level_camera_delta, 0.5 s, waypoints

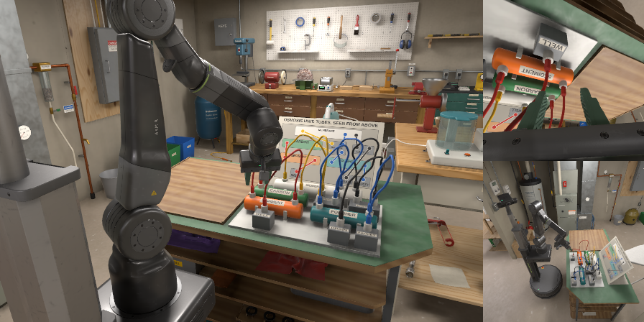R 38 388 919, -7 84 54, -99 0 -13, 46. Base. Camera 1445, -1 33 94, 100 2 0

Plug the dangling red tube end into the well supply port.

R432411522471500496504 B500500500
